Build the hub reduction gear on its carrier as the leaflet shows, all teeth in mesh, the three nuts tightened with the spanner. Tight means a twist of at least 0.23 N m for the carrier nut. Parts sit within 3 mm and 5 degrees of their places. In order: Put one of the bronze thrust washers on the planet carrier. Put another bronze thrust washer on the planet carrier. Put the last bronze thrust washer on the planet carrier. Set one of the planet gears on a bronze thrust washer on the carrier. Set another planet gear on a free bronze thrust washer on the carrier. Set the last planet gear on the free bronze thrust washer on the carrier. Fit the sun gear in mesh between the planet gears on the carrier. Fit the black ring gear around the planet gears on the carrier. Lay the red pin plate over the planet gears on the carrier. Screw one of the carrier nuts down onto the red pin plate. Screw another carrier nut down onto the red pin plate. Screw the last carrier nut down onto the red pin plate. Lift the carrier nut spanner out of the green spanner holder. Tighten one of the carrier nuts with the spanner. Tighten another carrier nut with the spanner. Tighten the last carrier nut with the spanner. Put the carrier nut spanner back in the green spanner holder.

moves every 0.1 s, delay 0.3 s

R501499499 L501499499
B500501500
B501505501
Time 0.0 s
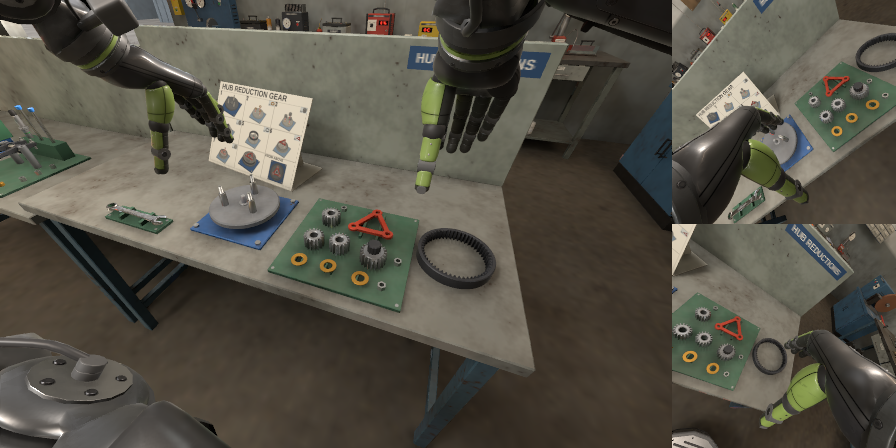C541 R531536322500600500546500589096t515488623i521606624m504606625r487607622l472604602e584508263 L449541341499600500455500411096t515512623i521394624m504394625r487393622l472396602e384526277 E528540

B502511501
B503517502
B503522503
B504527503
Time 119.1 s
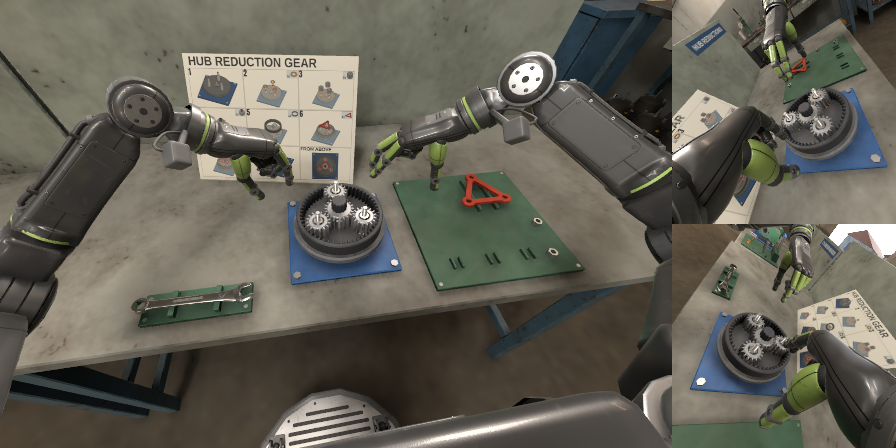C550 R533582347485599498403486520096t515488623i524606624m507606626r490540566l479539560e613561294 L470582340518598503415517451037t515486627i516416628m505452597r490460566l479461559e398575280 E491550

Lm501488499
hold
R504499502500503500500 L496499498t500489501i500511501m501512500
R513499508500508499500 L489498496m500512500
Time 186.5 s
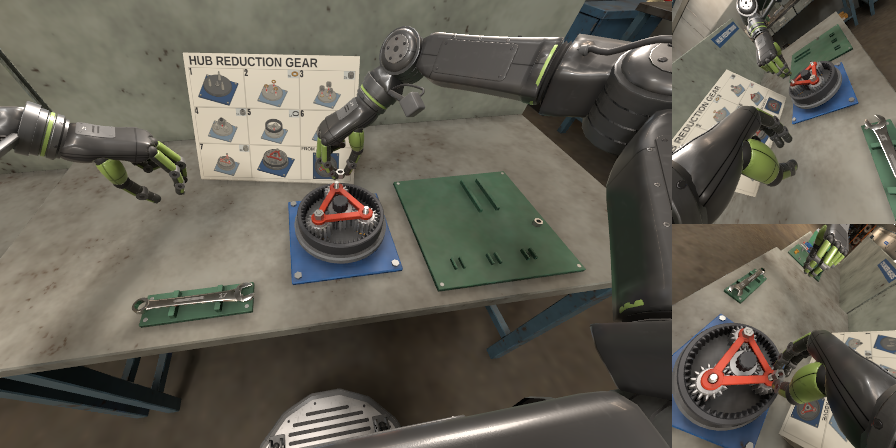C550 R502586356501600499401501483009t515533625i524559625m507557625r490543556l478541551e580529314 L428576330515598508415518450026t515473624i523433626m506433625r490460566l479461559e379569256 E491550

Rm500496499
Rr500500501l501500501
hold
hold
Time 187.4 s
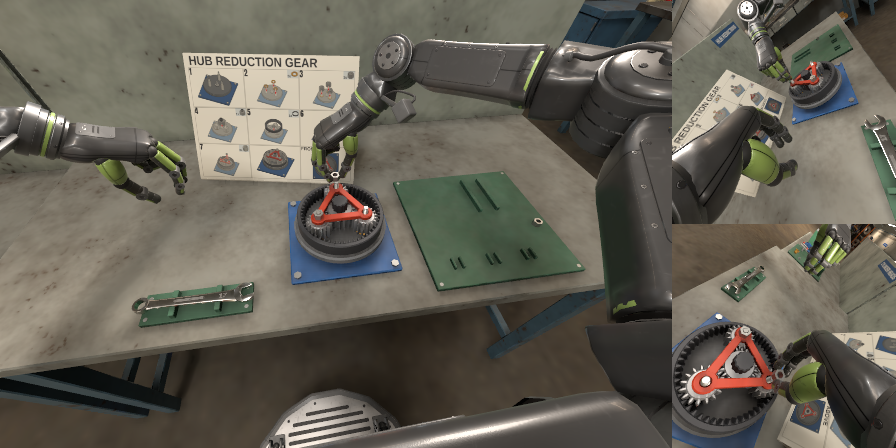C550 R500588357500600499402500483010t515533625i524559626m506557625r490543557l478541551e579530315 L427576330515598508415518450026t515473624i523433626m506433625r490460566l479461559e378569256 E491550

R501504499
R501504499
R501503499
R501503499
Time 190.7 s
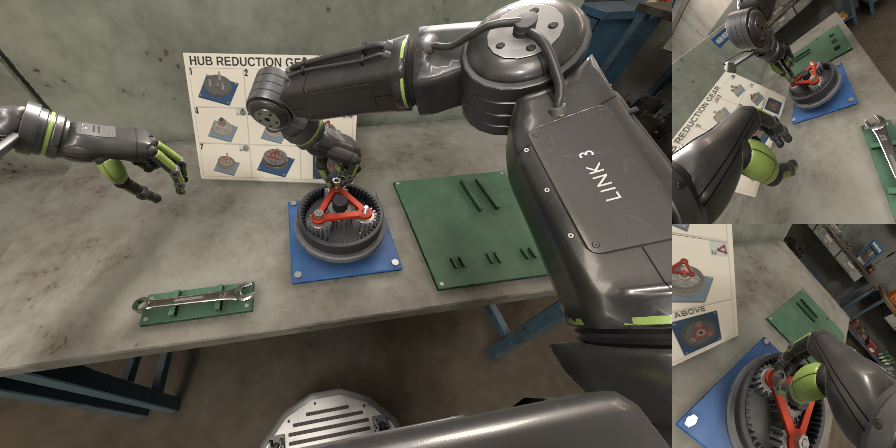C550 R501592357500600500593500536009t513532625i523558625m506556625r490543556l478541551e544523316 L427575330515598508415517451026t515473624i523433626m506433625r490460566l479461559e379569257 E491550

Rt500499500i500500499m500500499
R502501500499501501500t500497500i500502500m500503500
R502501499499496501500t500495500i500505500m500505500
R502501499499480500500t501492499i500509500m500509500r500500503l500499503e511499503
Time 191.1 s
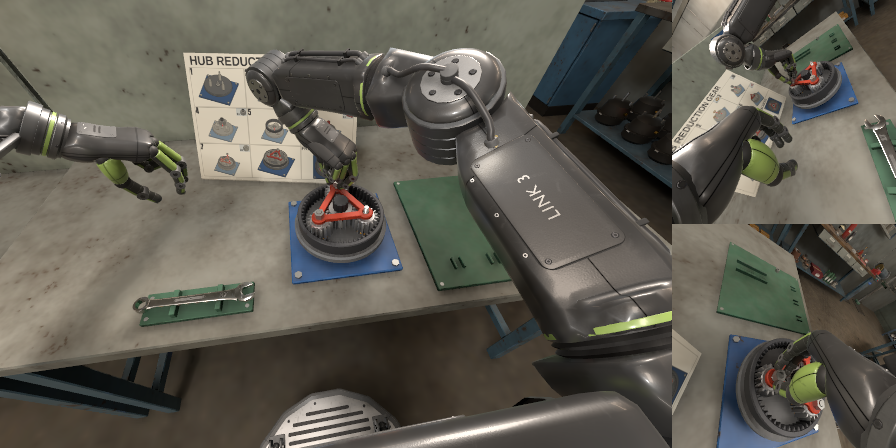C550 R501592357501600501594500467010t513533625i523559625m506557625r490543556l478541551e532532316 L428576330515598508415518450026t515473624i523433626m506433625r490460566l479461559e379569257 E491550

R501499499500460500500t502494499i500506500m500508500r500499504
R500498498500449501500t502497500r500498507l501498506e527476500
R501498497500447501500t501501500m500501500l501499503
R502498498499446500500r500500504
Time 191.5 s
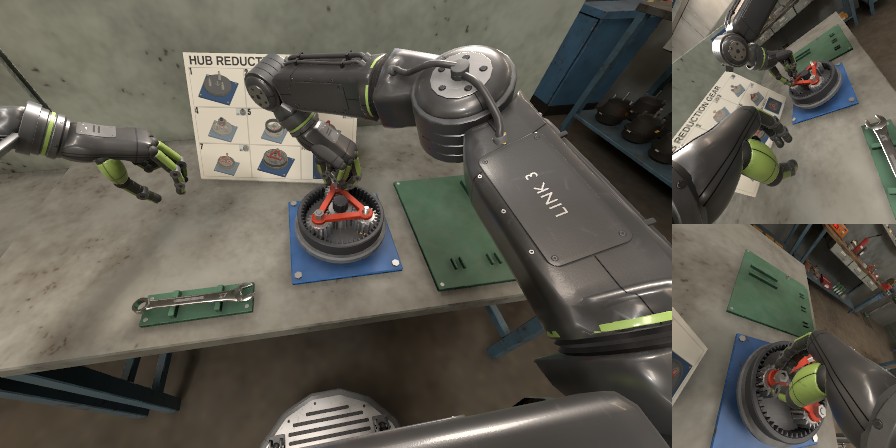C550 R502593357501600500598499478020t513528625i523564625m506563625r490543556l478541551e534532316 L428576330515598508415518450026t515473624i523433626m506433625r490460566l479461559e379569256 E491550

R501499499499447500500r500500502l500500502
R501499499500447500500r500500502
R501499499500447501500
R501499499500447501500r500500502l500500502e548499494
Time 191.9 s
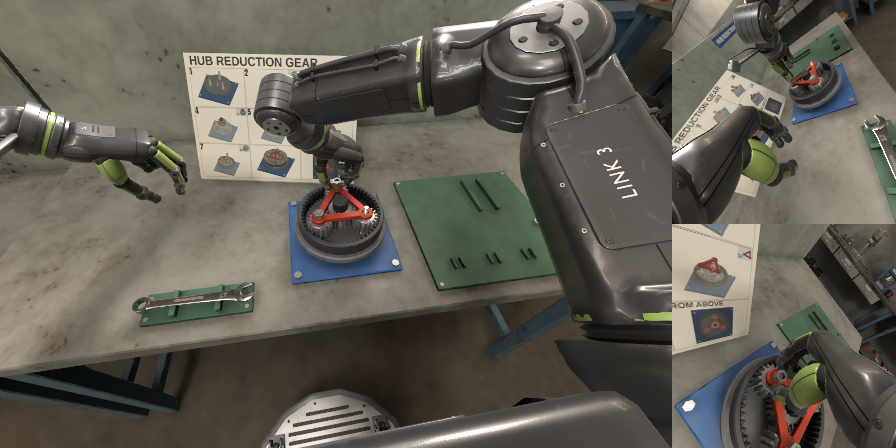C550 R501592357500600500584500554026t515526624i523567625m506567625r490541563l479539556e548522316 L428575330516598508415518451026t515473624i523433626m506433625r490460566l479461559e379569256 E491550

R502499499500447501500
R502499499499449500500e544508492
R502500500499450500500
R501500500500455501500r500499500e529512493
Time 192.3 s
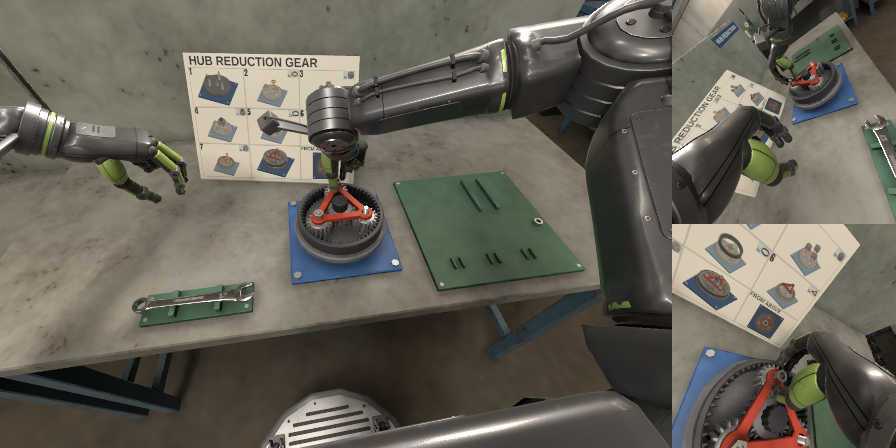C550 R501592356500600499509501600026t515526624i523567625m506567625r490541566l478539559e568520314 L428575330516598508415518451026t515473624i523433626m506433625r490460566l479461559e378569256 E491550

R501499500500461502500
R501499500499465501500
R501499500499466501500
R501499500500466501500e504517503
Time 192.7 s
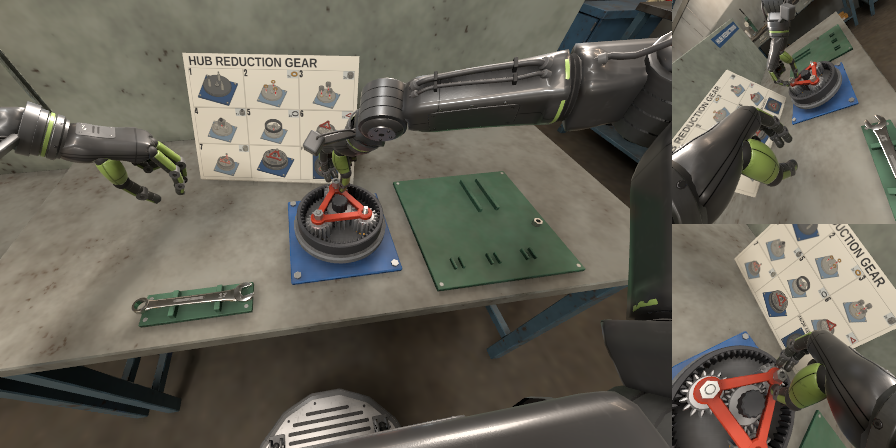C550 R501592356501600499442501581026t515526624i523567625m506567625r490540566l478539559e584524311 L427575330515598508415517450026t515473624i523433626m506433625r490460566l479461559e378569256 E491550

R501499500500466501500
R501499499500465500500
R501500499500460500500
R501499499500455500500e476521512
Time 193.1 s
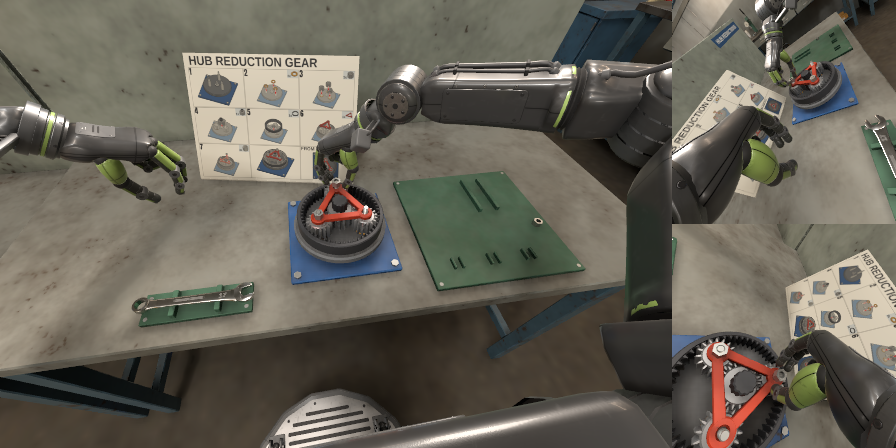C550 R501592356501600499412501548026t515526624i523567625m506567625r490540566l478539559e588531311 L427575330515598508415518450026t515473624i523433626m506433625r490460566l479461559e378569256 E491550

R500500499500451500500
R500499499500448501500
R500500498500446501500e443507512
R500500498500447500500
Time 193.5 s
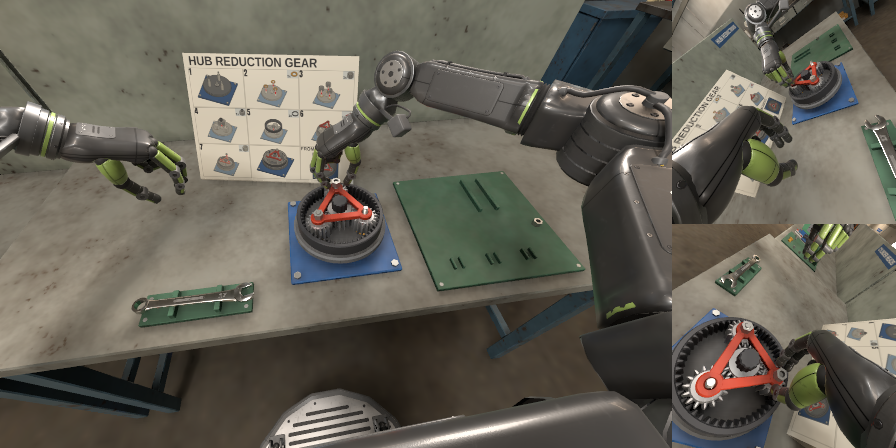C550 R501593356501600499402501482026t515526624i523567625m506567625r490540566l478539559e582541315 L427576330515598508415517450026t515473624i523433626m506433625r490460566l479461559e378569256 E491550

R500499499500459499500
R501499498500472499500
R503499499501478499500
R503499499501480499500
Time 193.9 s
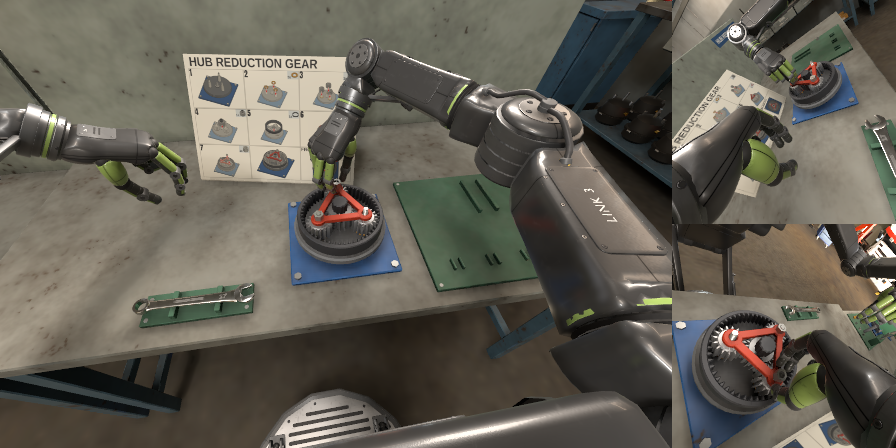C550 R501593356500600499442499418026t515526624i523567625m506567625r490540566l478539559e560545320 L427576330515598508415517450026t515473624i523433626m506433625r490460566l479461559e378569256 E491550

R501500498501480499500t500501500e465495496
R500499499501486499500t500505500i500497500m500496500
hold
R502499498500501500500t500504500i500497500
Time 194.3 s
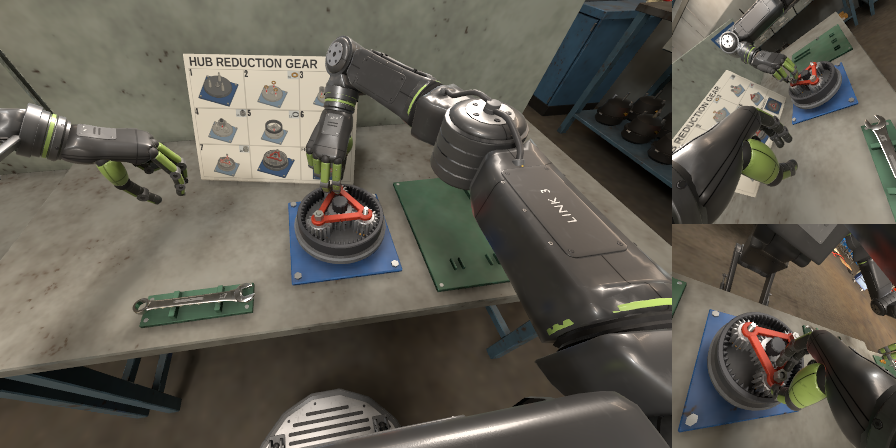C550 R501593356500600499472499404026t515526624i523567625m506567625r490540566l478539559e545545320 L428576330515598508415517451026t515473624i523433626m506433625r490460566l479461559e378569256 E491550

Rt500504500i500496500m500496500
R503499498500502500500t500504500
R501499498t500504500i500496500m500496500
Rt500499500i500496500m500501500
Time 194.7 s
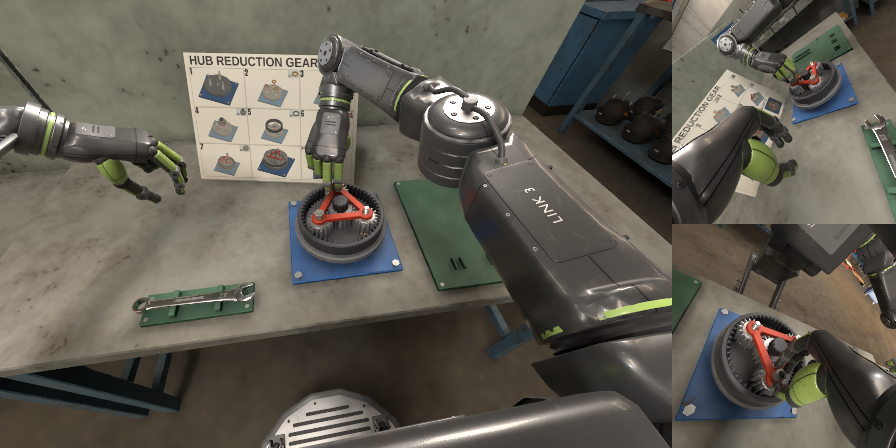C550 R501592357501600500480500402018t515531624i523564625m506563625r490540566l478539559e539544319 L428576330516598508415518450026t515473624i523433626m506433625r490460566l479461559e379569256 E491550

Ri500498500
Rt500505498i500500499m500498499
Rt501511497i499499499m500496499r500500497l501500498
Rt501507499m500497500
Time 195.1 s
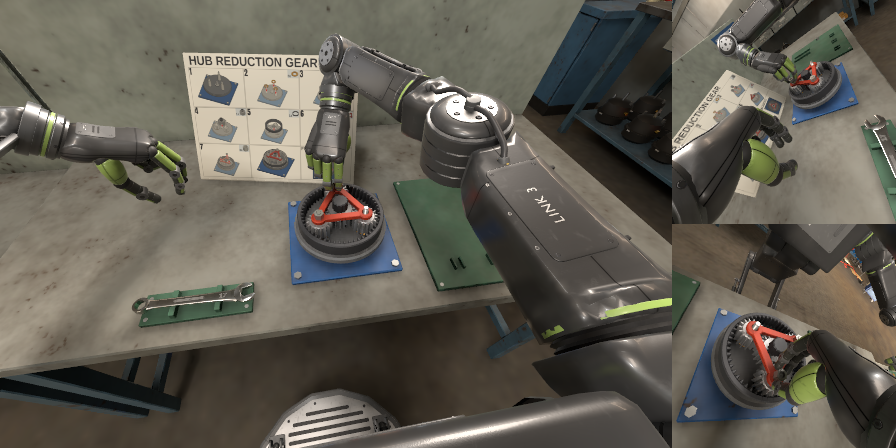C550 R501593357501600500478500402014t515532625i524560625m506562625r490540566l478539559e540544319 L428576330515598508415518451026t515473624i523433626m506433625r490460566l479461559e378569256 E491550

Rr500500497l501500497
R501499497t500506499i500497499m500497499r500500497
Rt500507498i500496499m500496498r500500497l500500498
Rt500509497r500500497l500500498
Rt501510497r500500497l500501498
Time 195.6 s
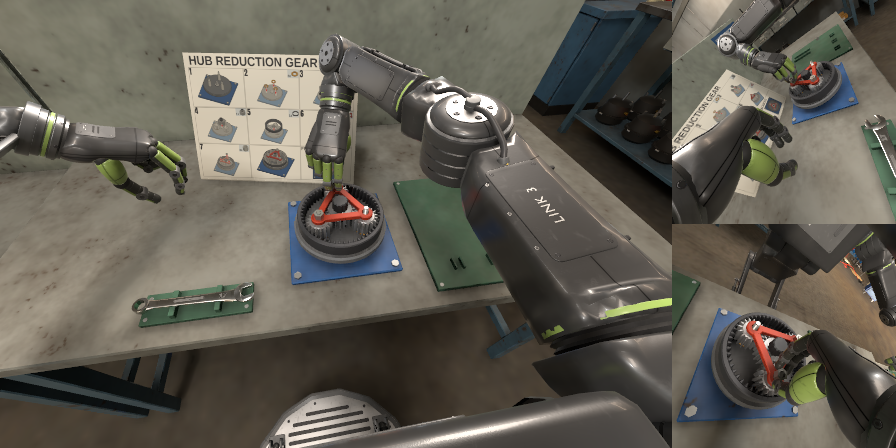C550 R501593357501600500478500402012t515534624i523561625m506561625r490540563l479539557e540544319 L428576330515598508415518450026t515473624i523433626m506433625r490460566l479461559e378569256 E491550

R501499498500505500500l501501498e505496500
R501499498501524500500t501511497i499497499m500496498r500501498l501501498e535494504
R502499498501544500500r500501498l500501498
R502499498501552501500i499496499e569494499
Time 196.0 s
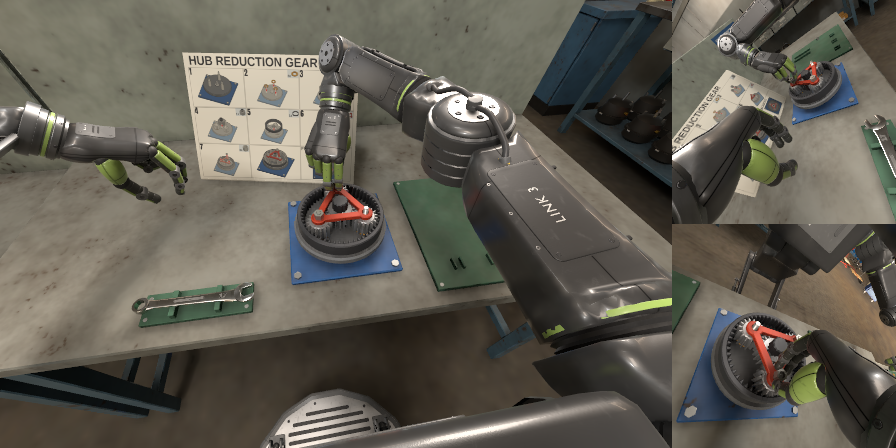C550 R501593356501600500478500403011t515533624i524560625m506560625r490540560l479540554e540544319 L428576330516598508415518451026t515473624i523433626m506433625r490460566l479461559e378569256 E491550

R502499498500554501500r499501498l500501499
R501498498500554501500e558487487
R501498499501553501500
R501499499501550501500r500502499l500500499e535475484
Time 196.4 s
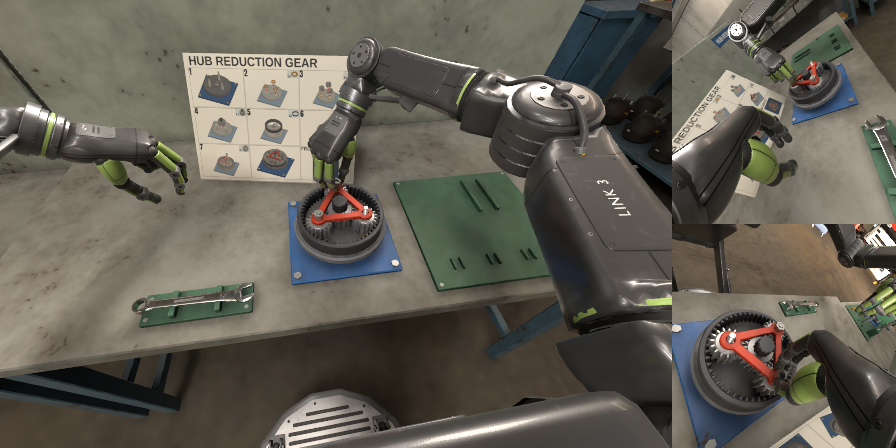C550 R501593356502600501431502428011t514534624i523560625m506560624r491541558l479541552e562541320 L428576330515598508415517451026t515473624i523433626m506433625r490460566l479461559e378569256 E491550

R501499499501546501500
R501498499501541500500
R500499499501536500500e494459488
R500499499501534500500
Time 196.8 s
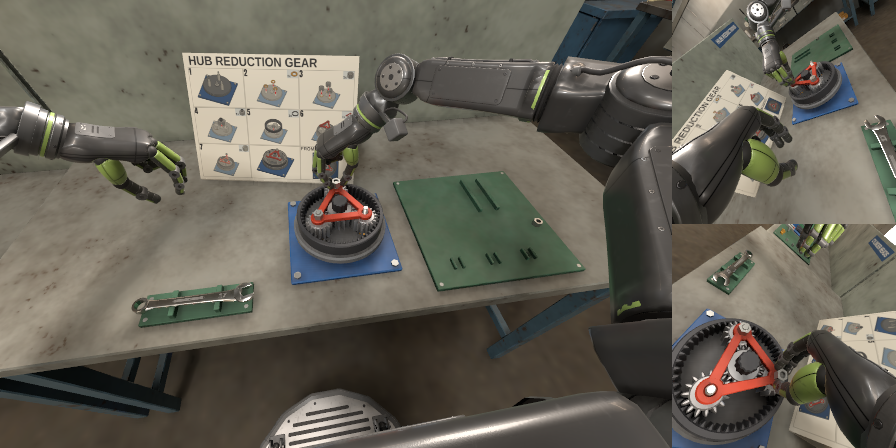C550 R501593356501600500400501506011t514534624i524559625m506560624r490542556l478542551e583533314 L427575330515598508415518451026t515473624i523433626m506433625r490460566l479461559e378569256 E491550

R500499499501531500500
R500499500501527499500e457451484
R501498500501525499500e459461486
R501498500501524499500t504510497m500494498e472478491
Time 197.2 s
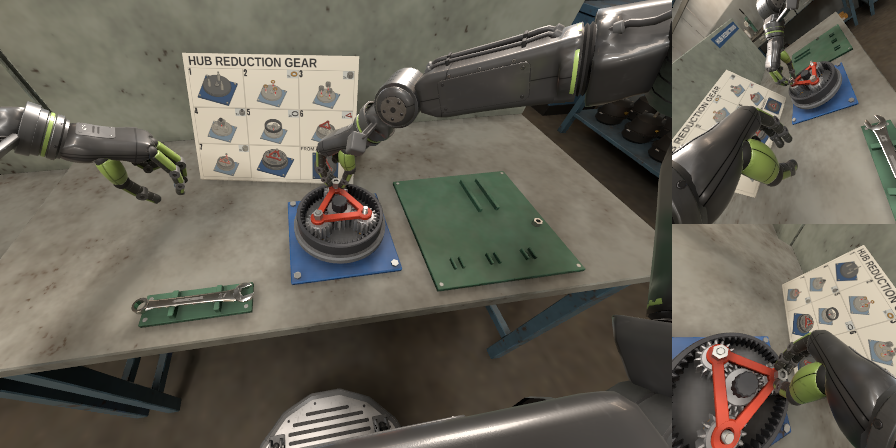C550 R501593356501600499414501552010t513534624i524559625m506561625r490543556l478542551e582515308 L427576330515598508415517451026t515473624i523433626m506433625r490460566l479461559e378569256 E491550

R501499500501525499500e483492497
R501499500501531499500e490503504
R501498500501539499500e492512511
R501498500501545500500e489520516
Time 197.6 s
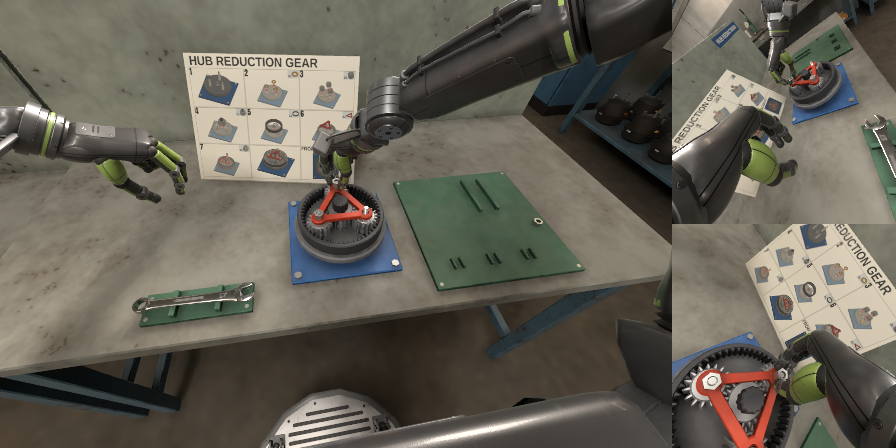C550 R501593356501600499444501583010t514535624i524560625m506561625r490543556l478542551e568500303 L427576330516598508415518451026t515473624i523433626m506433625r490460566l479461559e379569256 E491550

R501498501502550499500e484528521
R501498500501552499500e476531521
R501498500501553499500e472536521
R501498500501554499500e466533516
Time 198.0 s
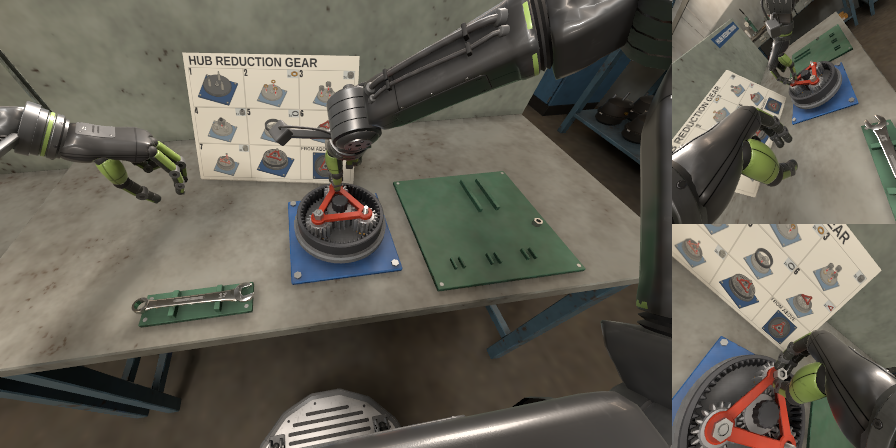C550 R501593356500600499501501600010t515535624i524560625m506561625r490543556l478542551e564504306 L427575330515598508415517451026t515473624i523433626m506433625r490460566l479461559e378569256 E491550

R502498500500554499500
R502498499500554499500
R502498499500554499500
R502498499500553500500
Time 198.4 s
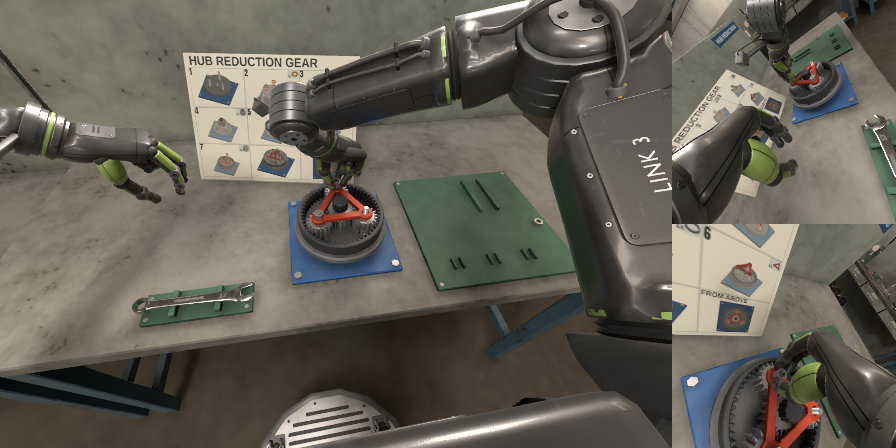C550 R501593356500600500565500576011t516534624i524560625m506560625r490543556l478542551e553517314 L427576330515598508415517450026t515473624i523433626m506433625r490460566l479461559e378569256 E491550

R502498499500553500500
R502498498500542499500t500506498i499498499m500497499e473520498
R502498498500520499500t500501500i500499500m500499500
Rt500499500i500502500m500503500
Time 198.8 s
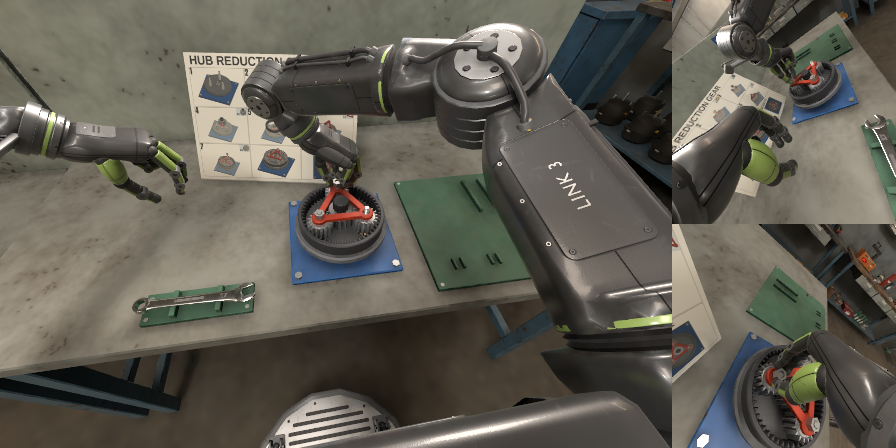C550 R501593356500600499600500505011t516534624i524560625m506560625r490543556l478542551e539527316 L428576330515598508415518450026t515473624i523433626m506433625r490460566l479461559e379569256 E491550

R502498498501498500500t500497500i500504500m500505500
R502499499501487501500t500494499i500507500m500507500r500499502l500499501e508498502
R502499500500467501500t499494499r500499504l500499504
R501499500500452500500i500503500l500499503
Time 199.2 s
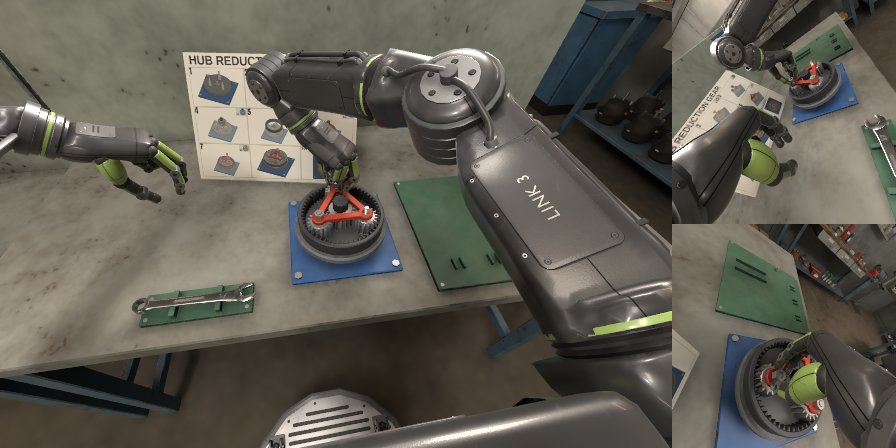C551 R501592356501600499594499467013t516532625i524561625m506560625r490543556l478542551e532532315 L428575330515598508415518451026t515473624i523433626m506433625r490460566l479461559e379569256 E491550

R501498499500447500500t499499500r500499506l501499505e528477499
R501498499500447500500l500500503
R502499499500447500500r500500503l500500503
R501499499500447501500r500500502l500500502
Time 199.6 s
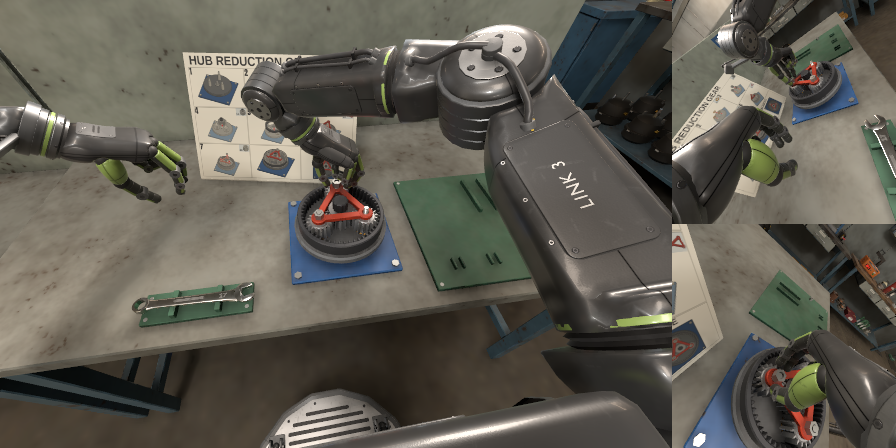C550 R501593356501600499598499520027t516525624i524567625m506567625r490542560l478540554e540528316 L428576330516598508415518450026t515473624i523433626m506433625r490460566l479461559e379569256 E491550

R501499499500447501500r500500502
R501499499500447500500
R501499499500447500500l501500501e547502493
R501499499499448501500r500499501
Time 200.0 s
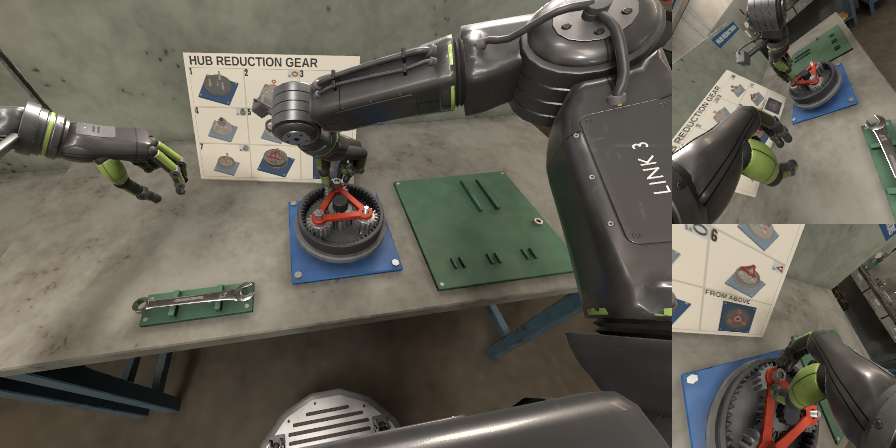C550 R501592356501600500562500579026t515526624i524567625m506567625r490541564l478540557e556520316 L428575330516598508415518450026t515473624i523433626m506433625r490460566l479461559e379569256 E491550

R502499499499450501500e541509491
R502499500500453501500l500499501
R501499501500459501500
R501500501499464501500
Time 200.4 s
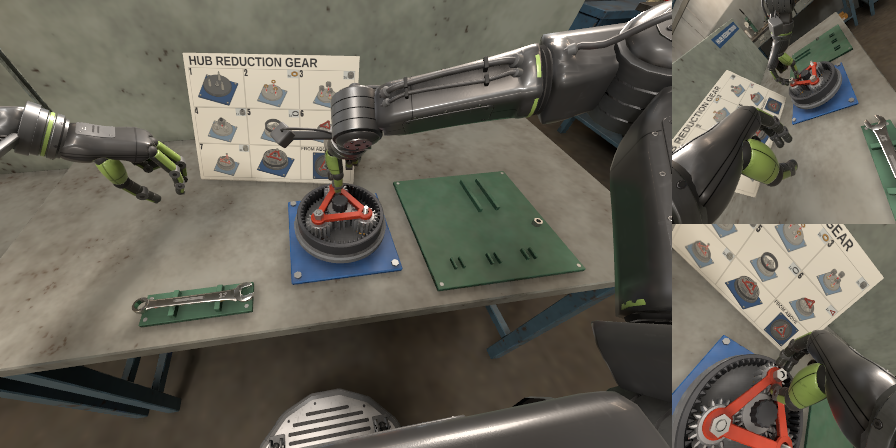C550 R501592356501600500486501599026t515526624i524567625m506567625r490541565l479540559e576521313 L427575330516598508415518451026t515473624i523433626m506433625r490460566l479461559e378569256 E491550

R501499500499466501500
R502499500500466501500e506514501
R501499500500466500500
R501499499500466500500
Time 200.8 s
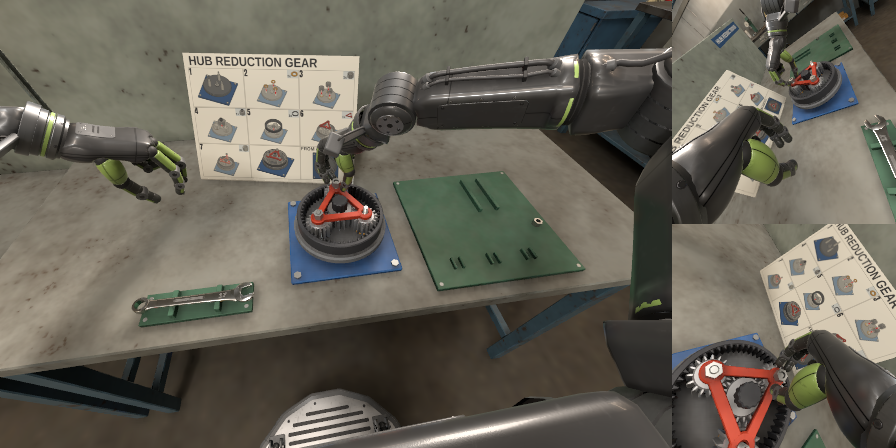C550 R501592356501600499425501567026t515526624i524567625m506567625r490540566l479539560e587527311 L427576330515598508415518450026t515473624i523433626m506433625r490460566l479461559e378569256 E491550

R501500499500462500500
R501499499500458501500e481524512
R500499499500453501500
R500499499500449500500
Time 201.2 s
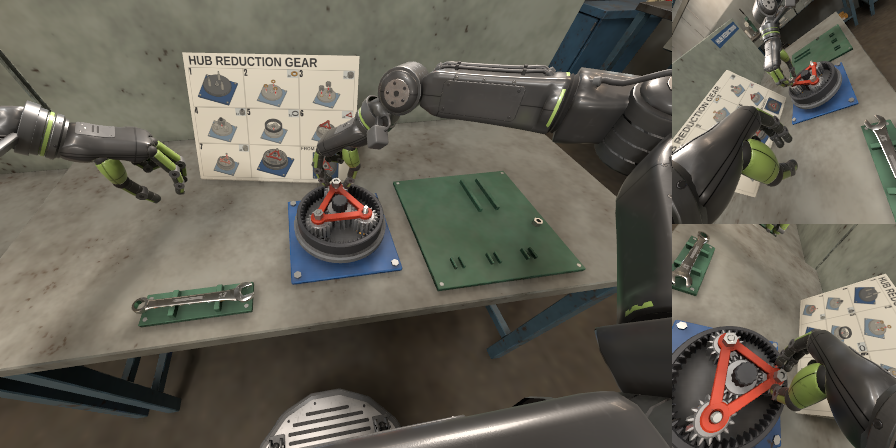C550 R501592356501600500402501522026t515526624i524567625m506567625r490540566l479539560e588535312 L427575330515598508415518450026t515473624i523433626m506433625r490460566l479461559e378569256 E491550

R500500499500447500500e446509514
R500499498500445500500
R500499498500448500500
R501500498500454499500
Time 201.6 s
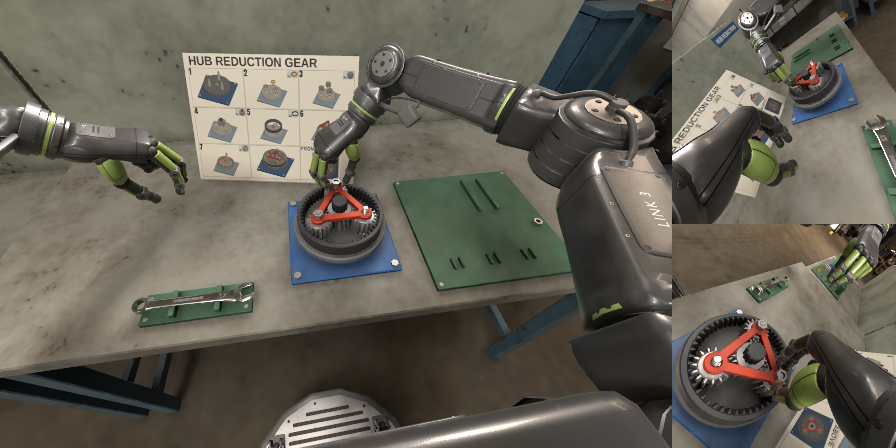C550 R501592356500600500412500452026t515526624i524567625m506567625r490540566l479539560e576544318 L427576330515598508415517450026t515473624i523433626m506433625r490460566l479461559e378569256 E491550

R501499499501459499500t500504500i500496500m500496500e437495495
R502498499501475499500
Rt500504500i500496500m500496500
R503499499501500499500t500504500i500496500m500496500
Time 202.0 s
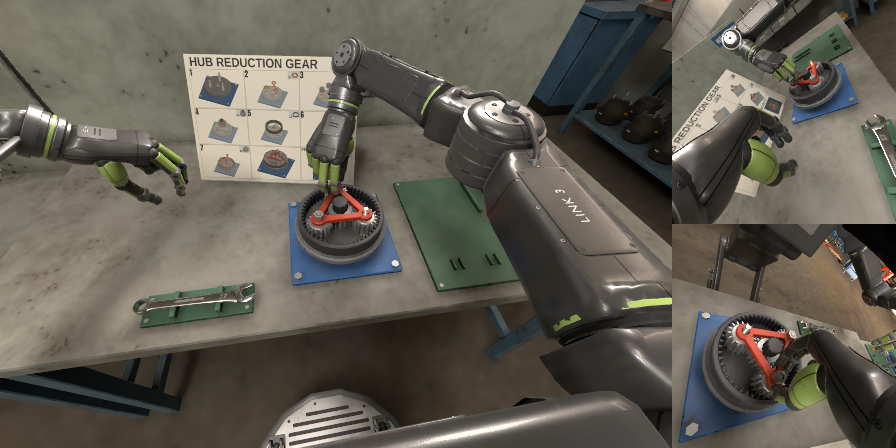C550 R501593356499600499467498406026t515526624i524567625m506567625r490540566l479539560e550546320 L427576330515598508415517450026t515473624i523433626m506433625r490460566l479461559e378569255 E491550

R502500499501502499500i500496500m500496500
Rt500498500i500496500m500496500
Rt500498500i500496500m500496500
R501499498500501500500i500495500m500495500
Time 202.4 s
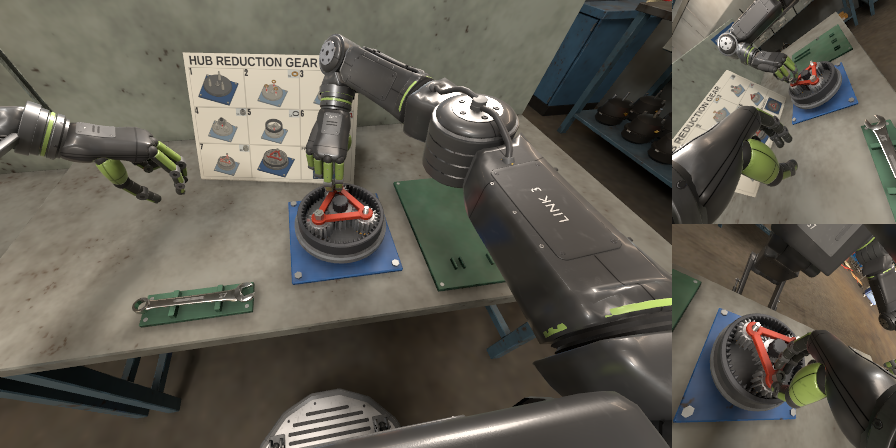C550 R501592356500600499480499402016t515530624i524562625m506561625r490540566l479539560e541544319 L428575330515598508415517451026t515473624i523433626m506433625r490460566l479461559e378569256 E491550

Ri500501500m500495500
Rt500501500i499499500m499500500
R502499499500502500500t500506499i499497499m500499499l500500499
R502499499500520500500t501509498i499495499m500497498r500500497l501500497e527497503
